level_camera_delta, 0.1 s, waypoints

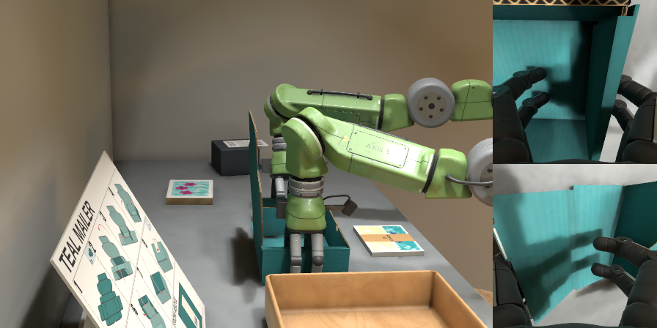R 95 503 1416, 2 94 -34, 5 -34 -94, 40, tips 19 -28 131, 18 28 130, -18 28 130, -18 -28 131. L 107 502 1142, -1 100 3, 4 3 -100, 70, tips 18 43 145, 18 -43 145, -18 -42 145, -18 43 146. Base. Camera 517, 0 26 97, 100 -2 0

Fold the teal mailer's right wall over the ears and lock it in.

R499471483482500499502t500498500i500500501m500502500r500498500 L502513500496499501516t500500501i500484501m500503500r500500500 B500500499
